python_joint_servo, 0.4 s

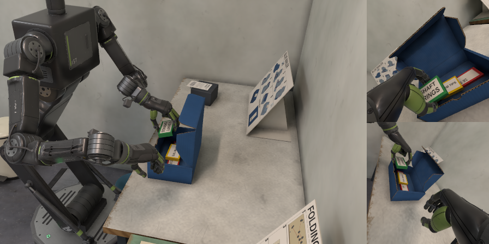R joints 23 40 1 88 82 -80 -54, 508 -314 920, 17 22 -96, 53 81 27, 20, tips 15 29 124, 21 64 125, 4 64 126, -12 65 121, -28 67 109. L joints 31 7 -62 109 -20 -99 66, 459 -10 886, 28 4 -96, -95 -17 -28, 50, tips 16 -12 124, 24 -77 126, 7 -77 125, -10 -43 56, -22 -42 51. Torso joints 443. Base. Camera 849 -1096 1614, -25 82 -52, 95 31 4
right.servo_j([0.409, 0.699, 0.009, 1.528, 1.436, -1.401, -0.950])
right.gripper.move(0.020)
right.move_thumb(0.015, 0.029, 0.124)
right.move_index(0.021, 0.064, 0.125)
right.move_middle(0.004, 0.064, 0.126)
right.move_ring(-0.012, 0.065, 0.121)
right.move_little(-0.028, 0.067, 0.109)
left.servo_j([0.544, 0.117, -1.081, 1.906, -0.348, -1.733, 1.152])
left.gripper.move(0.050)
left.move_thumb(0.016, -0.012, 0.124)
left.move_index(0.024, -0.077, 0.126)
left.move_middle(0.007, -0.077, 0.125)
left.move_ring(-0.010, -0.043, 0.056)
left.move_little(-0.022, -0.042, 0.051)
torso.move(0.443)
base.move(0.000, 0.000, 0.000)

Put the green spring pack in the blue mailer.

right.servo_j([0.409, 0.699, 0.008, 1.530, 1.434, -1.400, -0.948])
right.gripper.move(0.019)
right.move_thumb(0.015, 0.029, 0.125)
right.move_index(0.021, 0.064, 0.126)
left.servo_j([0.610, 0.008, -1.011, 1.609, -0.207, -1.556, 1.109])
left.gripper.move(0.035)
left.move_thumb(0.017, -0.036, 0.120)
left.move_index(0.023, -0.064, 0.124)
left.move_middle(0.006, -0.069, 0.124)
